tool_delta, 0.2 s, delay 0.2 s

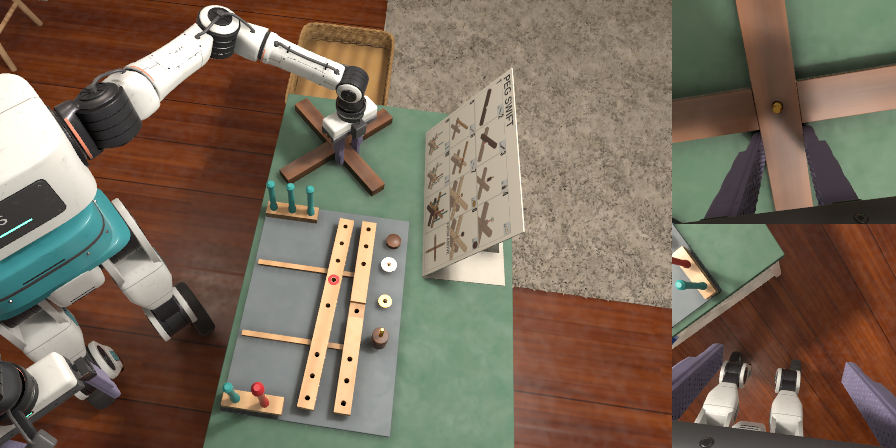R -371 844 124, 0 100 0, -78 0 -63, 128. L 56 1152 822, 0 100 0, 81 0 59, 39. Base. Camera 1172, 2 88 47, 100 -2 0

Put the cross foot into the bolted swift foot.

R500500500 L500500501500500500515
